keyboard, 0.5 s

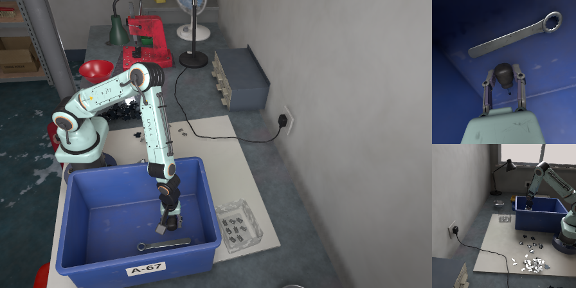R -78 825 463, 0 100 0, -99 0 -10, 33. Camera 858, 5 71 70, 100 -7 0

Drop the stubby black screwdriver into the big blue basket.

> f3 z23
